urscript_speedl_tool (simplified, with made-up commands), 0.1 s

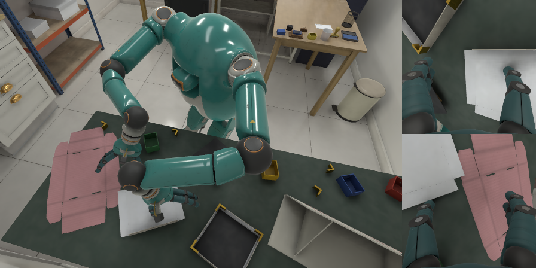R -265 705 349, -36 87 -35, -93 -38 1, 126, tips 0 -75 146, 12 74 147, -12 74 147. L -61 705 221, 38 92 -4, -91 37 -19, 126, tips 0 75 146, 12 -74 147, -12 -74 147. Base. Camera 749, 3 80 60, 100 -4 0

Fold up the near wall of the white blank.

right: speedl(in_tool([0.018, 0.013, -0.023, 0.02, 0.00, 0.07]), a=5)
right: rq_move(0)
right: set_thumb([0.000, 0.000, 0.000])
right: set_index([0.000, 0.000, 0.000])
right: set_middle([0.000, 0.000, 0.000])
left: speedl(in_tool([0.000, 0.000, 0.000, 0.00, 0.00, 0.00]), a=5)
left: rq_move(0)
left: set_thumb([0.000, 0.000, 0.000])
left: set_index([0.000, 0.000, 0.000])
left: set_middle([0.000, 0.000, 0.000])
set_base([0.000, 0.000, 0.00])
